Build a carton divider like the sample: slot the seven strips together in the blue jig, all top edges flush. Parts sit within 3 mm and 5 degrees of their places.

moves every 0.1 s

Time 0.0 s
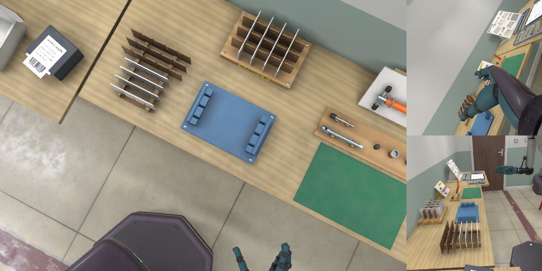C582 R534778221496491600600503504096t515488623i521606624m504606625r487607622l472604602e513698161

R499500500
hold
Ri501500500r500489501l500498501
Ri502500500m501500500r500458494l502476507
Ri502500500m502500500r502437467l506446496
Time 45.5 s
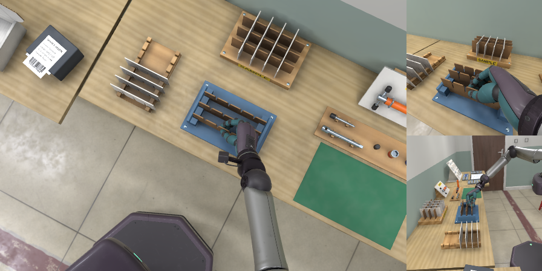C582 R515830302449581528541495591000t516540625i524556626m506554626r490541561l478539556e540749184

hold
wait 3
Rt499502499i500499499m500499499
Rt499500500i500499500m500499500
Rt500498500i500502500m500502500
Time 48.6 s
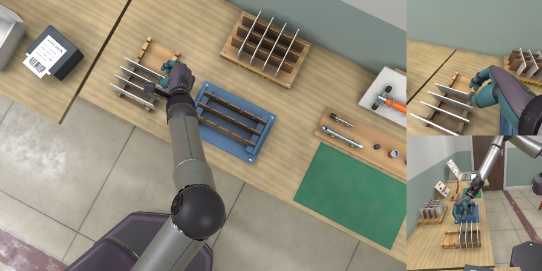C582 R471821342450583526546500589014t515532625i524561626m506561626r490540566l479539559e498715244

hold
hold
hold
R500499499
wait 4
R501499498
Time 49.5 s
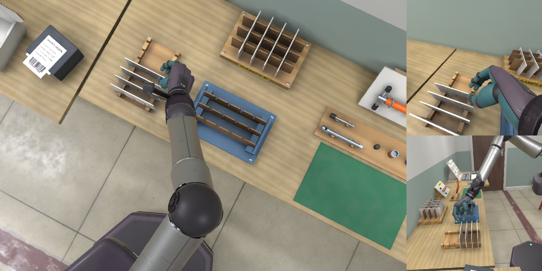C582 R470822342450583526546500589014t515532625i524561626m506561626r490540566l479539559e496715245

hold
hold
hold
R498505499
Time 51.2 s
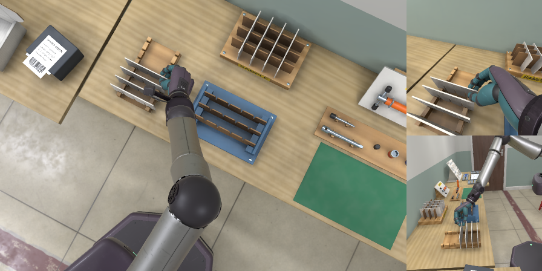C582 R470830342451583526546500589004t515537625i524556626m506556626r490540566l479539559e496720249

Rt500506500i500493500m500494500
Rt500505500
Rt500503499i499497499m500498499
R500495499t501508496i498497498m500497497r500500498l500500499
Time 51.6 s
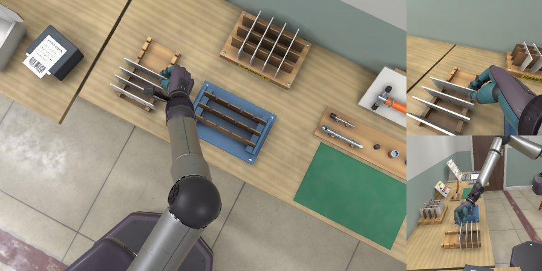C582 R470830342451583526546500589000t515538625i524553626m506553626r490540566l479539559e496720249

R500489499t501511496i498496498r500500497l500500497
R500477499t501510496r500500497l501500497
R500465499t501510497i499494498m499495498r500500497
R504453495500503500500r500500497l501501498
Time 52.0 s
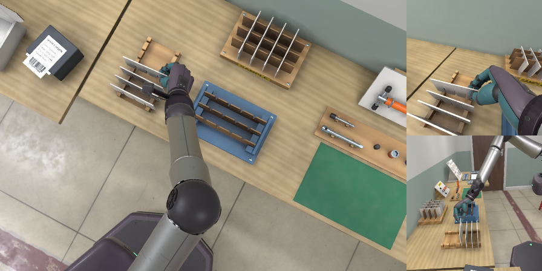C582 R470822342451583526547500589000t515539624i524553626m506553625r490540563l479539556e495716246

R511446487500508500500r500500497l500500498
R521451476500515500500
R531466466500523499500r500500497l500500498e445449483
R537482461500529499500
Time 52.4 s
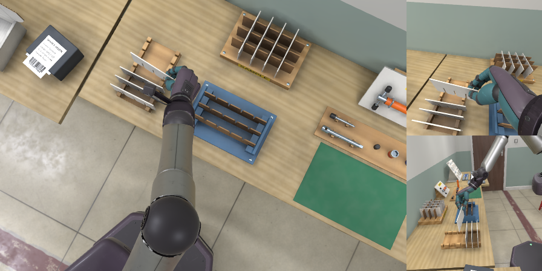C582 R476809336455583532559500581000t515539624i524553626m506553625r490540560l479540554e486700239

R538491461500533499500
R537495462500534499500r500501498l500501498
R536497464500534499500
R534498465500534498500
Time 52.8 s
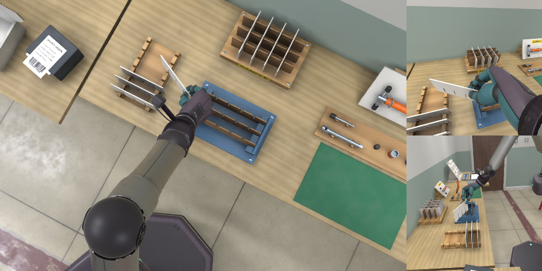C582 R490807323473584548587500549000t515539624i524553626m506553625r490540557l478541552e463691239

R532499466500534498500r499501499l500501499
R531500467500534498500
R531500467500534498500
R532500467500534498500r500502499
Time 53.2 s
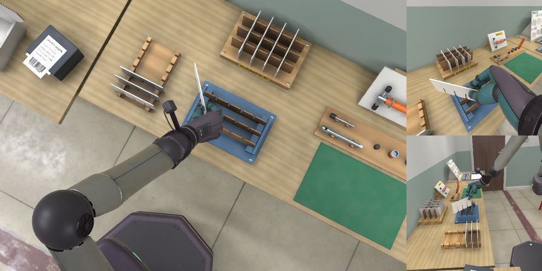C582 R500807313492584554599499517000t515539624i524553626m506553625r490541556l478542551e441694242

R532499467500534498500
R533498467501533498500
R533496468501532498500e414601519
R533496469501530498500e439596516
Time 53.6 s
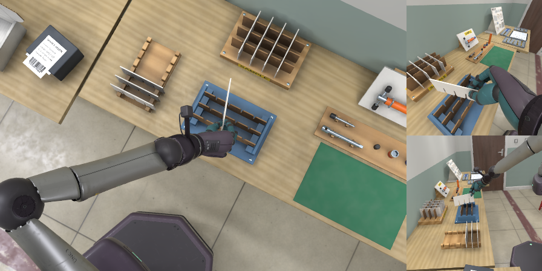C582 R514807301516584552596498474000t515539624i524553626m506553625r490543556l478542551e412716248

R533498469500526498500e465578514
R530501472500521498500
R524504477500514498500
R516506484500509499500
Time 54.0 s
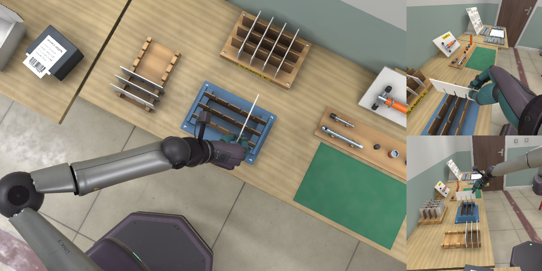C582 R523807293528583547588497453000t515539624i524553626m506553625r490543556l478542551e404737253

R509506490
R504505494
hold
hold
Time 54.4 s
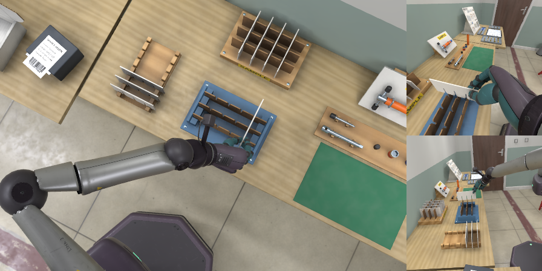C582 R526809290530583546587496450000t515539624i524553626m506553625r490543556l478542551e405740254

hold
hold
R500503499501500499500
R499507498
R499511498501501498500
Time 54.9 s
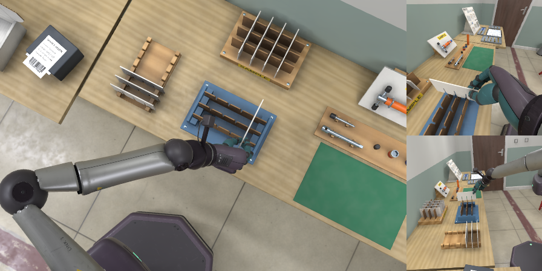C582 R526811290531583547586496450000t515539624i524553626m506553625r490543556l478542551e405740254

R499512498
R499516499
R500520499
R500522498
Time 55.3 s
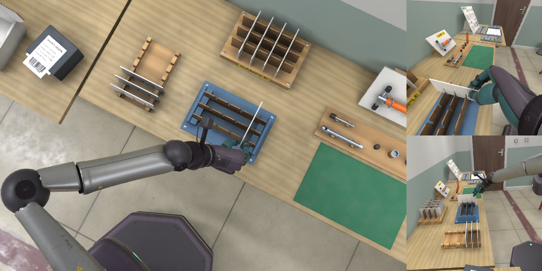C582 R525817290532582547586495449000t515539624i524553626m506553625r490543556l478542551e404745255

R500521498
R500520498
R500518499
R500519499
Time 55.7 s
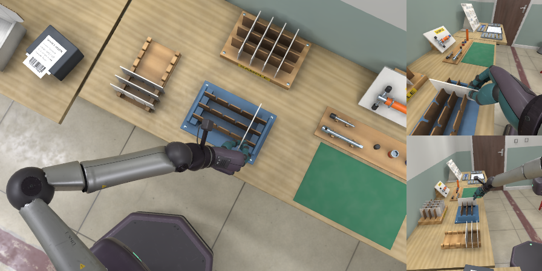C582 R525824290532582547586495449000t515539624i524553626m506553625r490543556l478542551e406749256

R500521498
R500518498
R500513499
R500506499
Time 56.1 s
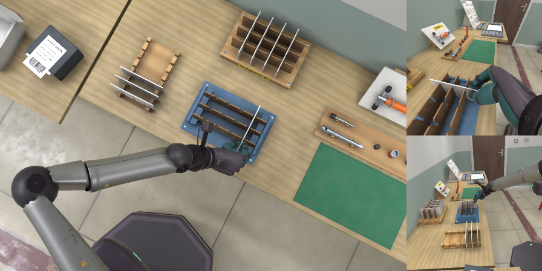C582 R525830290532582547586495449000t515539624i524553626m506553625r490543556l478542551e406753257

hold
Rm500496499
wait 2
Rt500505499i499497499m500498499
Rt499500500i500499500m500500499
R500500499t500498500i500502500m500502500
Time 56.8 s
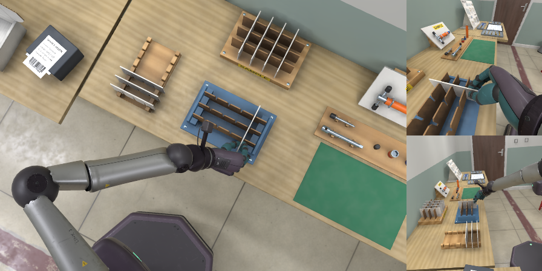C582 R525830290532582547586495449000t515538625i524553626m506554626r490543556l478542551e407753257

Rt500496500i500505500m500504500
Rt500493500i500512501m500508500r500499502l500499501
Rt500495500i500508500m500506500r500497503l501497503
Ri500503499r500498506l501498505
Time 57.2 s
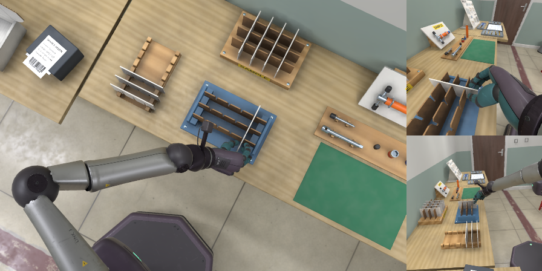C582 R525830290532582547586495449014t515532625i524562627m506561626r490541557l478540552e407753257

Rt501500500r500499504
Rl500500502
Rr500500502l500500503
R500494499m500500499
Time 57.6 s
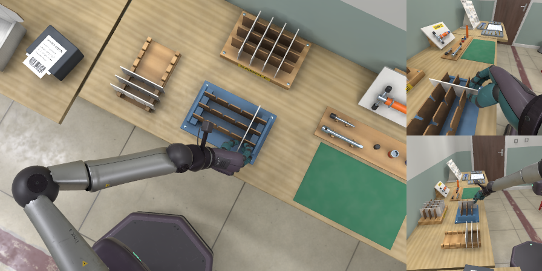C582 R525830290532582547586495449014t515532625i524561625m506561626r490540562l478539557e407753257

R500485499r500500502l500500503
R495472502500495500500r500500502
R486459509500488501500r500500502
R475459517500479501500r500500502l501500501
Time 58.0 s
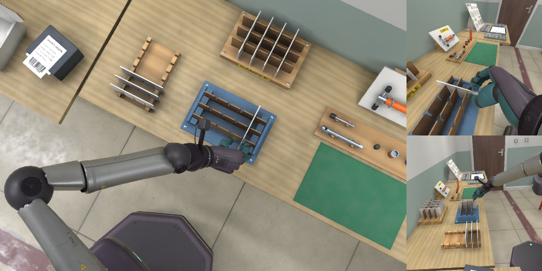C582 R523821292528583549590495456014t515532625i524561625m506561625r490540565l478539559e407744256

R466471524499473501500
R461484529499469501500
R459492532499466501500
R458494534500465501500
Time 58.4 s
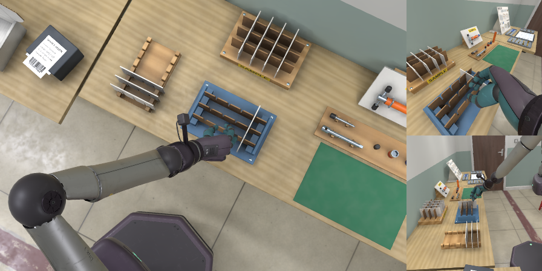C582 R509816302508584553599496490014t515532625i524561625m506561625r490540566l479539560e424710250

R459495534501464501500
R459496533501464501500
R461497532501464502500
R461498531500464502500
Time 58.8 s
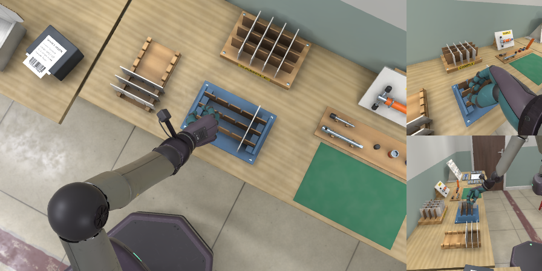C582 R495815313486584552595497531014t515532625i524561625m506561625r490540566l479539560e447697245

R461499531500464502500
R460499532500464502500
R458500533499464502500
R457503534499465502500
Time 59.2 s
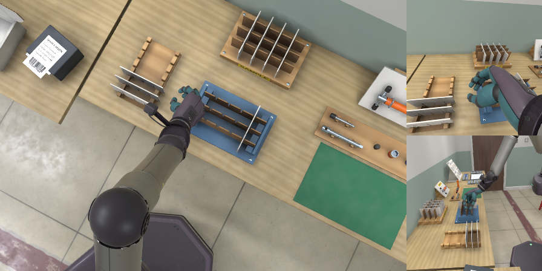C582 R482814323467584543577498563014t515532625i524561625m506561625r490540566l479539560e465695243

R456508535499467502500
R461512531499472502500e547527509
R472517523499480501500e537529511
R483518513500487501500e526525510
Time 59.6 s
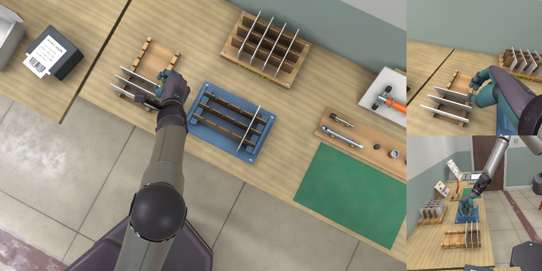C582 R468817334453584529551499586014t515532625i524561625m506561625r490540566l479539560e480702245

R492516504500493501500e519519507
R498511500
hold
hold
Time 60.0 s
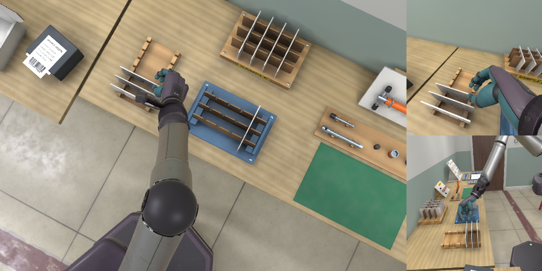C582 R466821335451583526546500589014t515532625i524561625m506561625r490540566l479539560e485707246

hold
hold
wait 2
R500506499
R500512499499500499500
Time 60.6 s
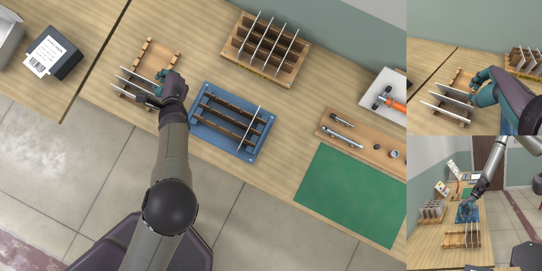C582 R466822335451583526546500589014t515532625i524561625m506561625r490540566l479539560e485708247

R500516499
R500516499
R500515499
R500514498
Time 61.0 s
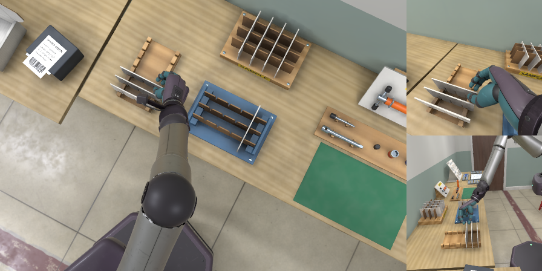C582 R466828335452584525546500589014t515532625i524561625m506561625r490540566l479539560e484711250

R500509499
hold
hold
hold
Rt500506499i500495500m500496500
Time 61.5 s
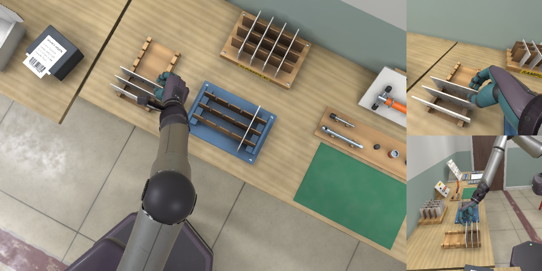C582 R466830335452584525546500589014t515532625i524561625m506561625r490540566l479539560e484713251

hold
Rt500506500i500495500m500496500
Ri500495500m500496500
Rt499503500i500495500m500496500
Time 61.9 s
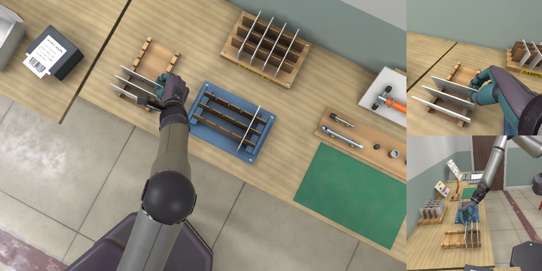C582 R466830335452584525546500589004t516538624i524556625m506557625r490540566l479539560e484713251

Rt499505500i499495500m500496500
Rt500502499i499498499
Rt501506498i499497499m500499499r500500499l500500499
Rt501511496i499496498m500497498r500500497l500500497
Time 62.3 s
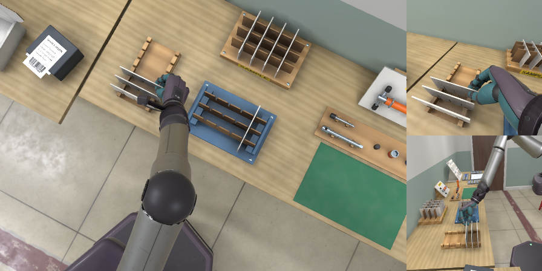C582 R466830335452584525546500589000t515539625i524554626m506554625r490540566l479539560e484713251

hold
Ri499495498r500500497l501500497
Rr500500497l501501497
R500498498
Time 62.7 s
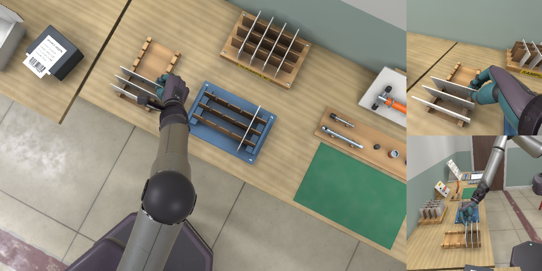C582 R466830335452584525546500589000t515540624i524554626m506554625r490540562l479539556e484713251

R500492498r500500497l500500498
R500484499l500500498
R500471499r500501497l500500498
R501459497500501500500
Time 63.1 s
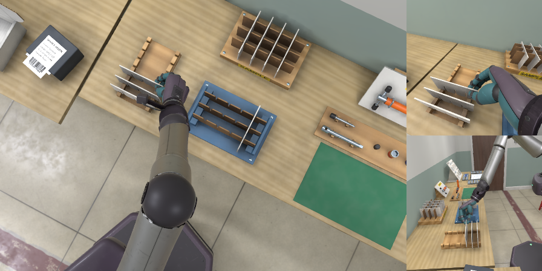C582 R466826335452584525546500589000t515540624i524554626m506554625r490540558l479540553e484710249

R506449492500506500500l500501498
R514447485500512500500
R523459477500520500500t501509497m499496498r499501499
R530474471500527500500
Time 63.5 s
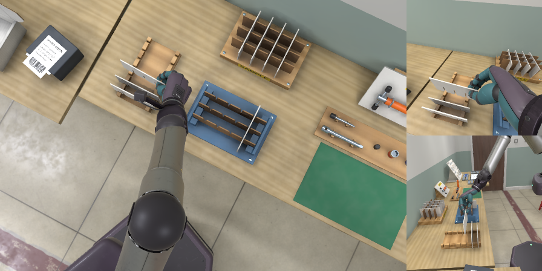C582 R471810332455584530556500583000t515540624i524554626m506554625r490541557l478541551e478697240

R533487469500531499500
R534494469500533499500m500496498r500501499l500501500
R532497470500534498500
R531498472501534498500
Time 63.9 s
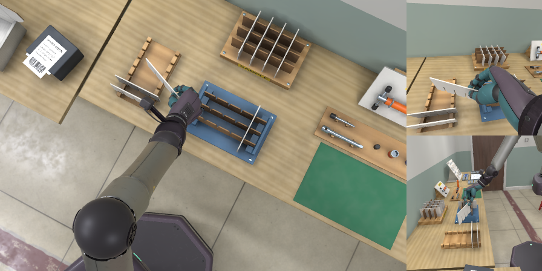C582 R482807322469584544582501557000t515540624i524554626m506554625r490542556l478542551e457691238

R529498473501534498500e422513508
R528499474500534498500
R528500474500534498500
R527499475500534498500
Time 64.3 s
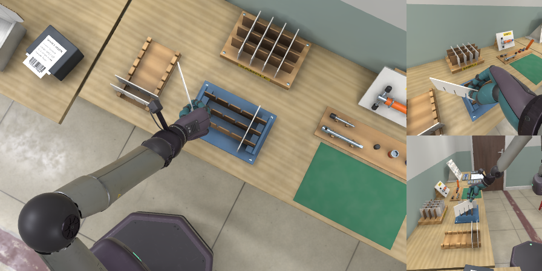C582 R491807315487585552597500526000t515540624i524554626m506554625r490543556l478542551e432696241

R528498475501534498500
R528497475501533498500
R529497475501532498500
R530498475501531498500
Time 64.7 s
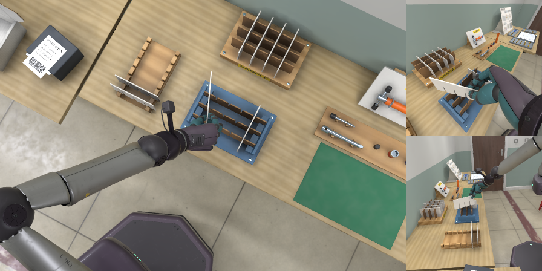C582 R503807305511585552598498483000t515540624i524554626m506554625r490543556l478542551e406716244

R530500475501528499500
R528502477500524499500
R524504480500518499500
R519505484500512499500
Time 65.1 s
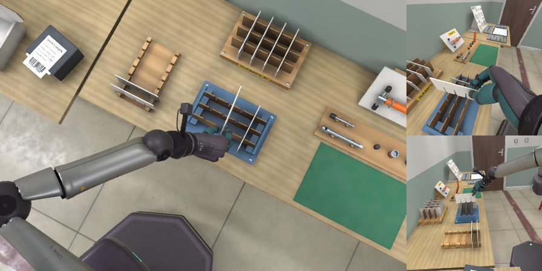C582 R512807298525584548590498457000t515540624i524554626m506554625r490543556l478542551e399736248

R512505489
R507505493500503500500
hold
hold
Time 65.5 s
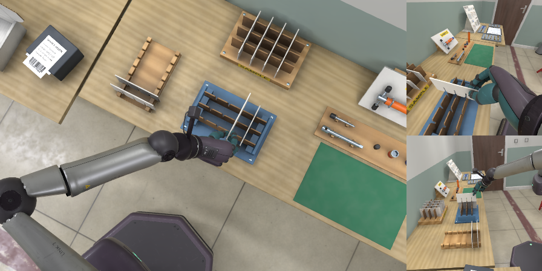C582 R516810295529584546586497450000t515540624i524554626m506554625r490543556l478542551e400739250

R500500499
hold
hold
R499503499500499499500
R499507499
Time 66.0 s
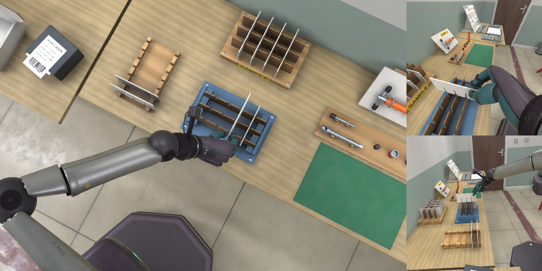C582 R516810295529584546587497450000t515540624i524554626m506554625r490543556l478542551e400739250

R498510499
R499512499
R500516499
R500521499
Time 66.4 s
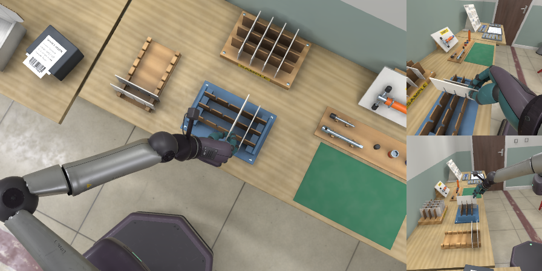C582 R516815295530584546587496450000t515540624i524554626m506554625r490543556l478542551e400742250

R500522499
R500521499
R500518499
R500517499
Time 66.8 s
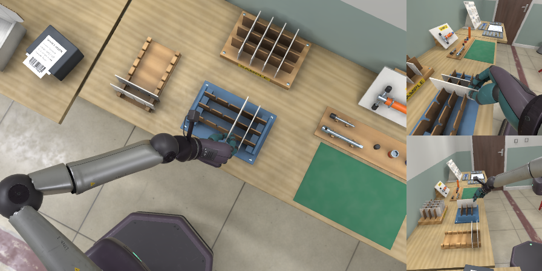C582 R516821295530584546587496450000t515540624i524554626m506554625r490543556l478542551e400746252

R500519498
R500520498
R500517498
R500512499
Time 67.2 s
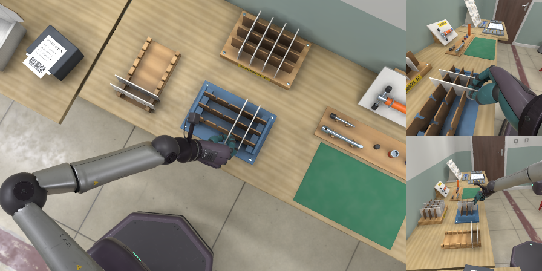C582 R516828295530584546587496450000t515540624i524554626m506554625r490543556l478542551e401750253

R500506499
hold
hold
hold
R501501498502499500500
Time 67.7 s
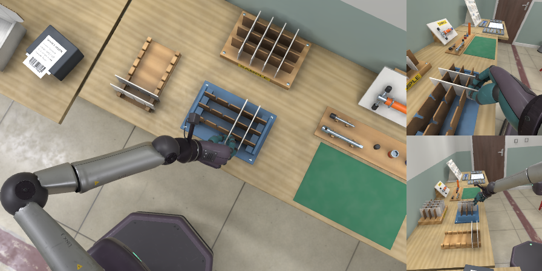C582 R516830295530584546587496450000t515540624i524554626m506554625r490543556l478542551e401752253

R501503498503498500500
R502505497505498499500
R502507496505497499500
R502507496504498499500
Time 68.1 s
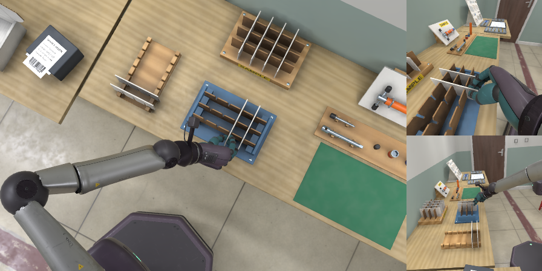C582 R516830295529581551588498452000t516540624i524553626m506554625r490543556l478542551e403749254

R502506497
R501504497501499500500
R501502498
hold
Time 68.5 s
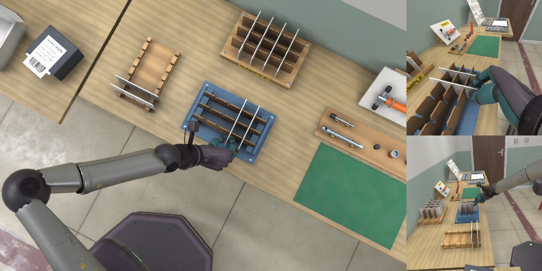C582 R516832294529580553589499454000t516540625i524553625m506553624r490543556l478542551e404747255

hold
hold
hold
Rt500506498i499498499m500499499
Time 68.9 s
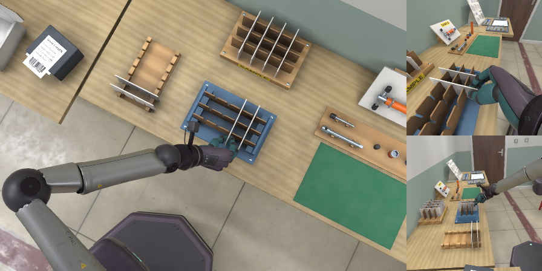C582 R516832294529580553589499454000t516539625i524553625m506553624r490543556l478542551e405746255

Rt500501500i500499500m500499500
Rt500499500i500501500m500502500
Rt500497500i500504500m500504500
Rt500495499i501509500m500507500r500499501l500499501
Rt499495499i500507500r500497503l500500503
Rm500504501r500498506l500499504
